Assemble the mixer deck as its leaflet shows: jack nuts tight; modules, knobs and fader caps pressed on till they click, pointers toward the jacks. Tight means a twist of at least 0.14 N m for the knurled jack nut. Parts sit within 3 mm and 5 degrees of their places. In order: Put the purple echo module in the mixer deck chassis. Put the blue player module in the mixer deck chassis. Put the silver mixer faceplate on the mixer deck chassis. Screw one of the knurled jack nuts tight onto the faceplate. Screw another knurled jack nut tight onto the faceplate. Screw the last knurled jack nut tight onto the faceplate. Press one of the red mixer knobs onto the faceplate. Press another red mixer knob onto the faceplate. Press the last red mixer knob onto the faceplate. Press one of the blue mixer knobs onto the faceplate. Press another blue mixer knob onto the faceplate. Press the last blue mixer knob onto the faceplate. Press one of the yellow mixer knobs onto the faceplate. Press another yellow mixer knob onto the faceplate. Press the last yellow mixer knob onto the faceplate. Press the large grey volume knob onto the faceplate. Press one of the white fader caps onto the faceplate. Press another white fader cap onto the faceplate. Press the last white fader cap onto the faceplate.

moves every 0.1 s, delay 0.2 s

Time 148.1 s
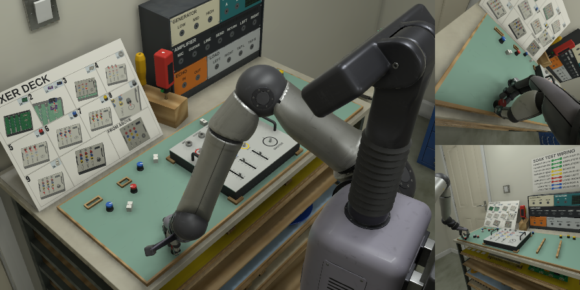C540 R468740445500600500466500594012t513526605i520551605m505549606r492534556e512633441

Rt500506498i500499499m500496498
Rt501511497i499499499m500494498r500500498
Rt501512497i499498499m500493498
R500494500t502515496i499495498m499492497r500500497
R501484501i499494498m499491497
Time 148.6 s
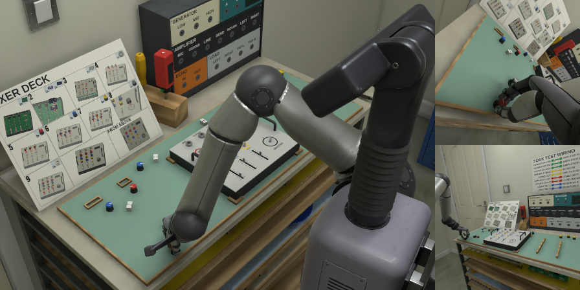C540 R468740445500600500466500594010t513526605i520549605m506549606r492534555e512633441

R502469510500501500500m499491496r500500498
R504452523500502500500r500500498e532470521
R508446543500504500500t500514495r500500498e542469531
R511451563500505500500r500500498e546474539
R514464578500507500500r500500498e543484541
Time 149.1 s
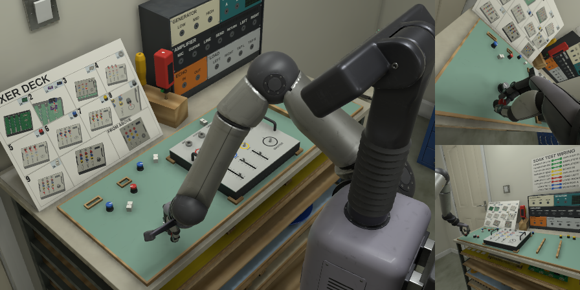C540 R468730449500600500467500595009t514527605i520549605m505548606r492534551e517628443

R515477587500507500500t500516495i498493498m500491496r500500498e537494541
R515487591500508500500t500518494i498492497m499490495r500501498e531503540
R516494593500508500500t500519493i498491497m499489495e527509539
R516498594500508500500r500501499e522515538
R516501594501508500500t500519493r500501499e519519537
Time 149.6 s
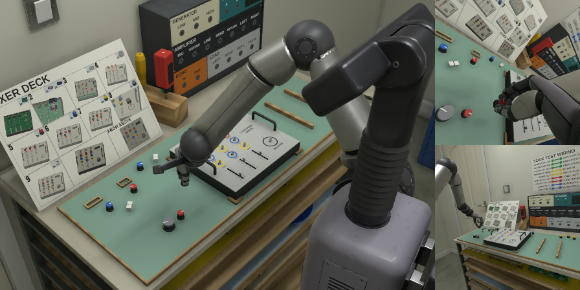C540 R474718481500600499477500597008t514528605i520549605m505548606r492535548e533621460

R515509587501507499500
R513519574501507500500
R510525554501505500500
R506524531
R502518513501501500500
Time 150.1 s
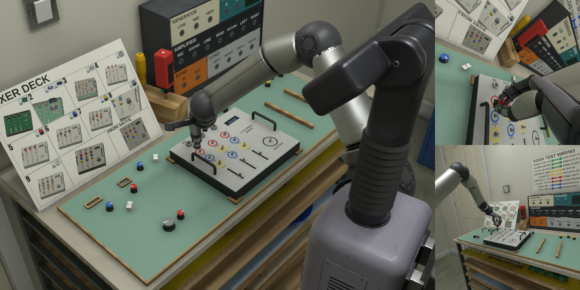C540 R480721517500600499487501599008t514528605i520549605m504548606r492536547e540629474

Rt498513496i499494498m500492496
hold
Ri499494497
hold
hold
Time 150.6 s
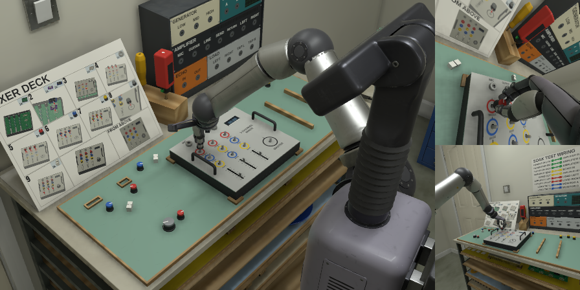C540 R481727522500600500489500599008t513527605i520548605m505548606r492536547e538635478

hold
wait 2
R500498498
Rt501515495i499495499
hold
hold
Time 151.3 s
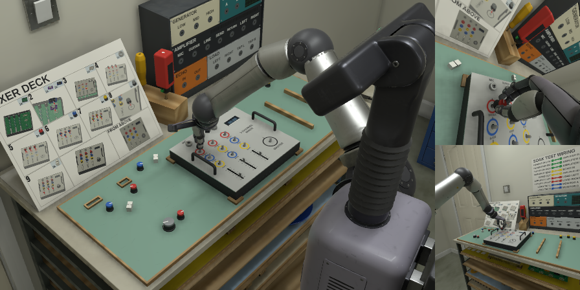C540 R481727522500600500488500599008t512527605i520548605m505548606r492536547e538635477

R499501499502498497500
R499502499503497495500
R499505499503497495500
R500506499
R501507499
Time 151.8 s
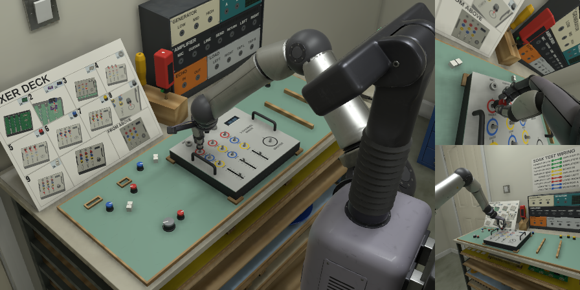C540 R481727522503600502486499599008t513527605i520548605m505548606r492536547e537635477

R501506499
R500504498
hold
hold
hold
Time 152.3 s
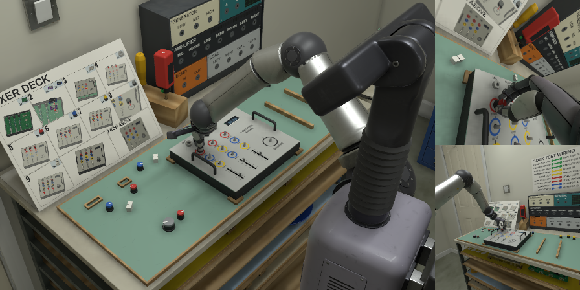C540 R481730522505600503486498599008t513527605i520548605m505548606r492536547e535636477

R501500499500501500500
R501501500500502500500
R500504500e499506503
R500508499t500514496i498494498
R500512499
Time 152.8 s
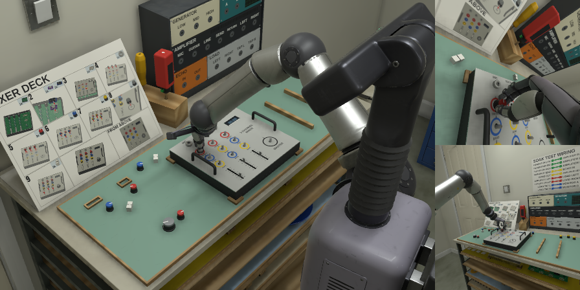C540 R481731522505600503487498599008t513527605i520548605m505548606r492536547e534636477

R500516499t501516495i499493497m500491496
R500516499t501518494i499492497m500490496
R501512499499501499500t501520493i499493497m500489495
R501504499t502520492
R501496499
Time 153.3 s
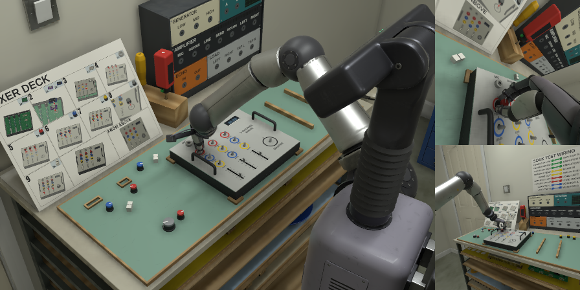C540 R481732522504600504487497599007t513527605i520547605m505548606r492536547e533638477

R501494499
hold
Rt501516495i499494498m499490496
R500496499t501518494i498493498m499489495
Rt501519493i498492497
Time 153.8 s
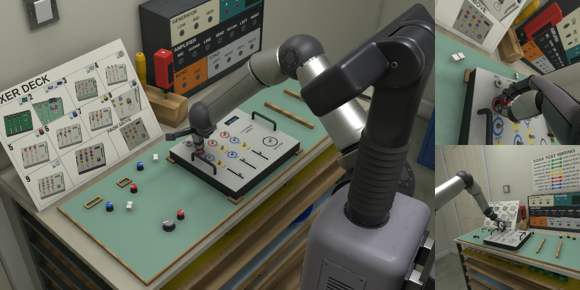C540 R481732522506600502488499599008t513528604i520548605m505548606r492536547e534637477

hold
Rt501510497i499496498m500494497
R501498499t501500500i501500500m501500500
R501493499500500502500t500499500i500502500m500502500
R500484498498500505500t500498500i500503500m500503500
R495473495498496506500t500497500i500504500m499504500
R487464490498489504500t500493499i500508500m500509499r500499502e521484500
R478466484499477502500t500490499i500512500m500513499r500499504e519487501
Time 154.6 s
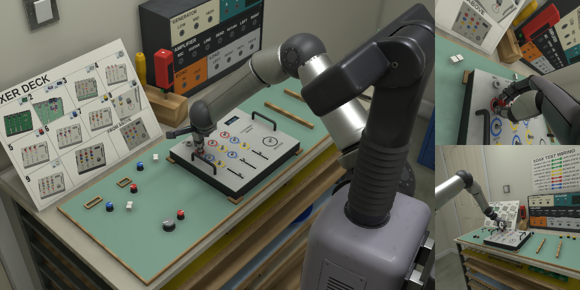C540 R481730522504600502488499599013t513525605i520550605m505550606r492536547e535636477

R470477478499465500500m501510499r500498505e516494504
R466489475500456500500t500496500r500499505e512502508
R463496474500451500500r500499504e509510512
R463499474500449500500i500501500e509518517
R462501474500448501500e508528522
